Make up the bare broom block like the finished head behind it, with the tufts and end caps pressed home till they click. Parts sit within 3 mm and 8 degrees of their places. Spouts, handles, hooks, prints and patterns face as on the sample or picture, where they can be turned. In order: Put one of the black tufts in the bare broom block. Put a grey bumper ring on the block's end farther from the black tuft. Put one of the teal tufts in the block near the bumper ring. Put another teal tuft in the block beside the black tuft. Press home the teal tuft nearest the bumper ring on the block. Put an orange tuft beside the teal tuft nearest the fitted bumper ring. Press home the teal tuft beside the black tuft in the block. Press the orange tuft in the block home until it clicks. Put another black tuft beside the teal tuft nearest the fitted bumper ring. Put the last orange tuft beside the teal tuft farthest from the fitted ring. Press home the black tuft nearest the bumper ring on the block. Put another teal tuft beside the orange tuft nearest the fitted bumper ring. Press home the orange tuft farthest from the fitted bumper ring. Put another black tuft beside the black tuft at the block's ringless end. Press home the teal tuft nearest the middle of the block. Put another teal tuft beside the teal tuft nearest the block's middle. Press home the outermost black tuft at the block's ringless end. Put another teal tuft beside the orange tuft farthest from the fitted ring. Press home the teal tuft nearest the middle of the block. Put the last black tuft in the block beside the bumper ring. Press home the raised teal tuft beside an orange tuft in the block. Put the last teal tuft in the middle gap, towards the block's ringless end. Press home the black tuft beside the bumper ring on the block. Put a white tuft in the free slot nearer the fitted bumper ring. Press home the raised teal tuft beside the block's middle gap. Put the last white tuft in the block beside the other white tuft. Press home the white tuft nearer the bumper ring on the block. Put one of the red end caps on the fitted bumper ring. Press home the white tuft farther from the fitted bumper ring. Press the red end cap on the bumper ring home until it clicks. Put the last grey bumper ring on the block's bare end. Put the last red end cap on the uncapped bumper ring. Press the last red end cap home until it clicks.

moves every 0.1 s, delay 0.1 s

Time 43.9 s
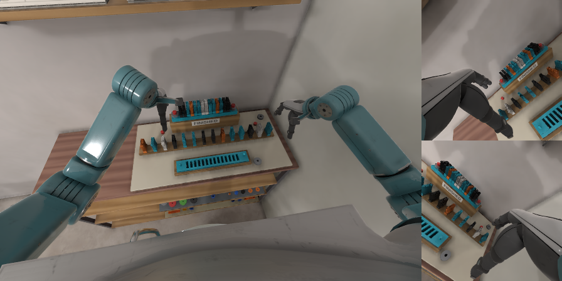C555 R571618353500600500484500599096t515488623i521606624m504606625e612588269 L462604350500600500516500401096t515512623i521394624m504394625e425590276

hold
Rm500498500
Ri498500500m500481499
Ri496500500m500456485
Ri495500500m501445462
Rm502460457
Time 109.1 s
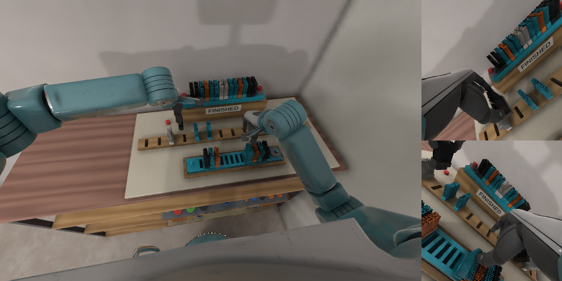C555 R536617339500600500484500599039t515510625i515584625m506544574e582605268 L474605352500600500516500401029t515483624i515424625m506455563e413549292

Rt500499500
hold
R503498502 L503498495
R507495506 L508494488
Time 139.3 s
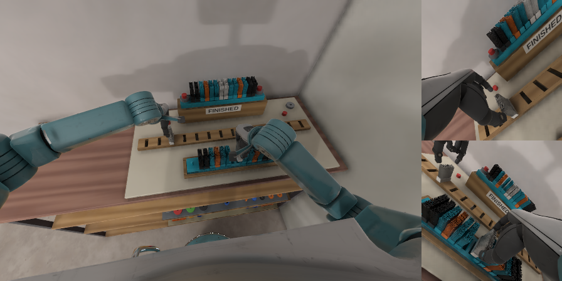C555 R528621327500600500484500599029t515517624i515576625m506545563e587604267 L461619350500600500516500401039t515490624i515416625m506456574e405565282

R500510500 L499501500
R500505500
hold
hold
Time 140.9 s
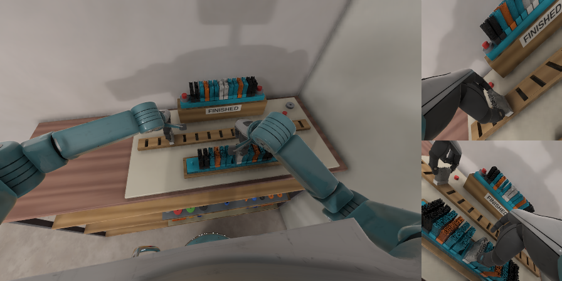C555 R527617331500600500484500599039t515510624i515584625m506543571e586603270 L461627350500600501516501401028t515483624i515423625m506456568e406569281

R497507519 L500494500
R499511507 L500487499m500500497
R500512500 L500477499
R501515499 L500472500e496485505
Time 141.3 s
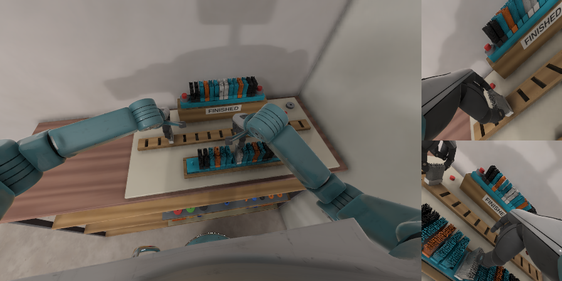C555 R526619337500600500484500599039t515509624i515584625m506543574e583602274 L461623349500600500516500401028t515483624i515423625m506456565e406568281

R501515499 L500470502m500499498e496483505
R501514498 L500470502e496485505
R501504498 L500472501e497487504
R501495498 L500476501
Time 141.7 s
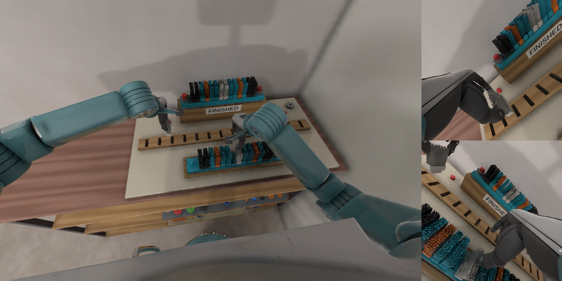C555 R526619338500600498484502599040t515509624i515584625m506543574e583602275 L461610350500600500516500401029t515483624i515423625m506455562e404562283

R501493499t500501501 L500485501
L500494499
hold
Rt500499500
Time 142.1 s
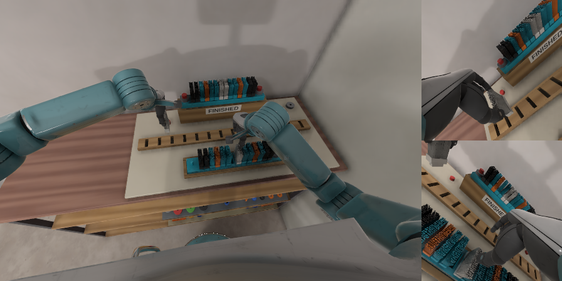C555 R526617337500600500484500599039t515510625i515584625m506543574e583602275 L461605350500600500516500401029t515483624i515423625m506455562e403559284

R501499501t500499500 L501500500
R506495505 L507496498
R513491511t500502500i500497500 L515492494
R525493521t500507500i500491500 L530493489
R535496529t500511500i500488500 L542496484
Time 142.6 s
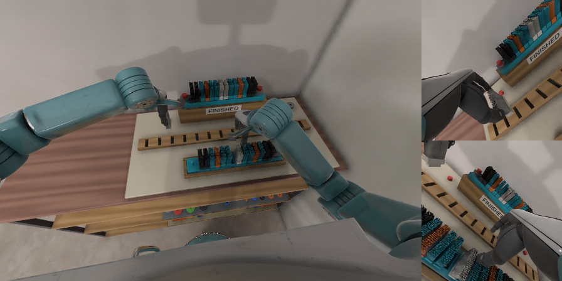C555 R529615339500600500484500599039t515509625i515583625m506543574e585601276 L464603348500600500516500401029t515483624i515423625m506455562e405559285

R541498534t500510500i500493500 L549499481e533503515
R542499535t500508500i500495500 L550500480e536502515
R542500534t500503500i500497500 L550499481e539503513
R542500534t500500499i500499500 L549500481e542504510
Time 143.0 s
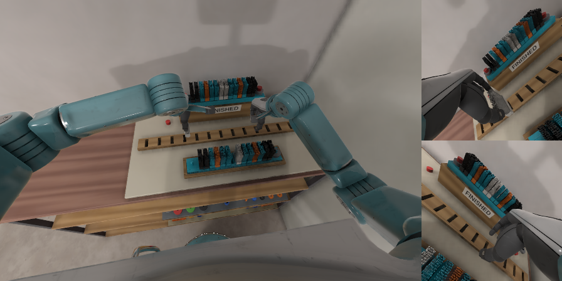C555 R545614353500600500484500599022t515521625i515573625m507543574e593596279 L483602341500600500516500401029t515483624i515423625m506455562e418560291

R542500535t501505499i501494499m500500499 L550500480e543504508
R542500535t500502500i500499500m500500501 L550501480e545503506
R542500534t500504500i500497500m499500500 L549501481e545496505
R542500534t500499500i500502500m500500501 L547502482500500499500e542486505
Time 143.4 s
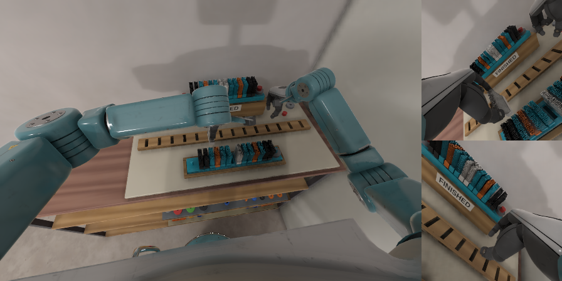C555 R563614368500600500484500599017t515524624i515568625m507543573e598589283 L505602333500600500516500401029t515483624i515423625m506455562e437561295

R542500534i500501500 L537507485e534489502
R541501534 L525513490
R539508533 L513521495
R535518529 L505527498500500500500
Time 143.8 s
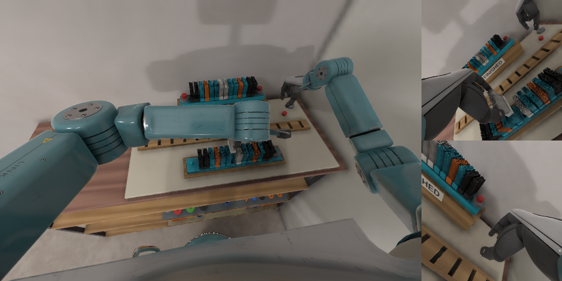C555 R581614383500600500484500599018t515524624i515570625m507543574e599582291 L521605326500600500516500401029t515483624i515423625m506455562e451558296

R522530518 L500529500
R508538507 L500529500
R500533501 L499525500e500520492
R499522499 L500519500e500518492
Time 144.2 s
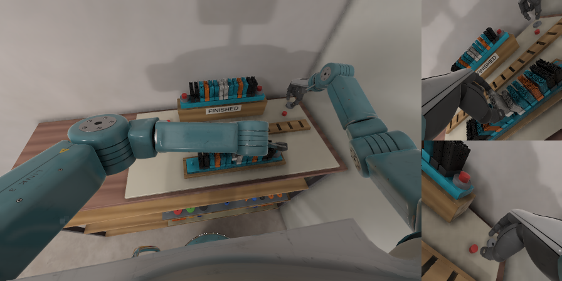C555 R591625391500600500484500599018t515523624i515570625m507543574e595578296 L522617326500600500516500401029t515483624i515423625m506455562e453565293

R499513499 L500514500e500513494
R500508500 L500510500e500510495
L499506500
hold
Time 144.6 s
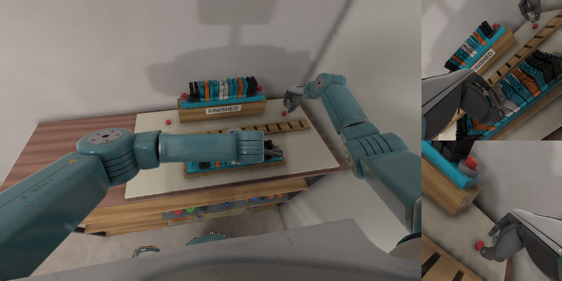C555 R591632391500600500484500599018t515523624i515570625m507543574e593580296 L522624326500600500516500401029t515483624i515423625m506455562e454571290

hold
hold
R500506500 L500502501t501488499i502511499
R500510500 Lt500496500i500504500
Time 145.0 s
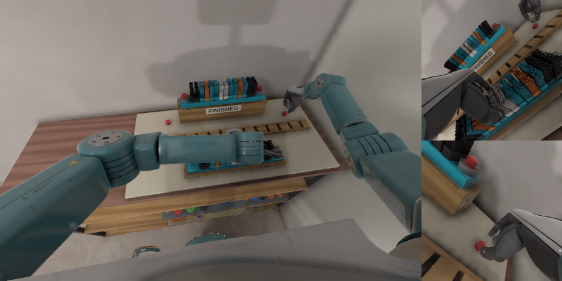C555 R591632391500600500484500599018t515523624i515570625m507543574e593580297 L522624326500600500516500401029t515483624i515424625m506455562e453571290

R500512500 Lt500501500i500499500
R500511500 L499501500t500501500
R500511500 L499500500t500501500i500498500
R500510500t500502500i500498500 L500498500t500502500i500497500
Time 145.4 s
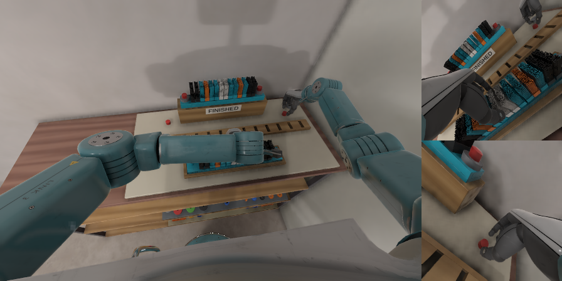C555 R591637391500600500484500599018t515523624i515570625m507543574e592580297 L522624326500600500516500401032t515485624i515422625m506455562e454571290

R500507500t500508500i500493500 L500491500t500505500i500494500m500500502
R500504500t500511500i500489500 L500484501m500501506
Rt500503500i500497500m500500499 L499483507m500501508
R500501500t501506498i501494498m500500497 L498486513m500501507
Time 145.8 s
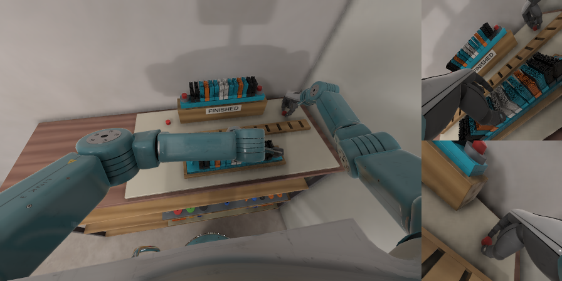C555 R591640391500600500484500599009t515530624i515564625m507543574e591580297 L522620326500600500516500401038t515489624i515417625m506456565e453570291

Rt501509497i502491497 L498492522m500500506
Rm500500497 L497500526
Rm500500497 L498507518
R500499500m500500497 L499510507
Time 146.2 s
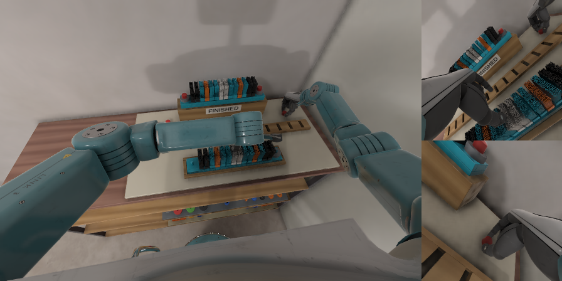C555 R591640391500600500484500599008t515531624i516563625m507544571e591580297 L521617334500600500516500401039t515491624i515416625m506457573e454567292

R500494500m500500497 L500512500
R500490500m500500497 L500513499
R500489501 L499515499t501499501
R501488501m500500497 L499513499t502499501
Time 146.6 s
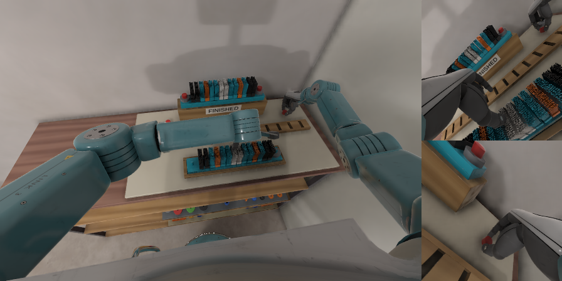C555 R591638391500600500484500599008t515531624i516563625m507544567e592580297 L521619337501600500516500401040t513492624i515416625m506456574e454568292

R501486501 L498504498t503498501e499499501
R500486501 L499495498e499495503
R500491501m500501498 L500493499t503499501
R500496500 Lt501500500
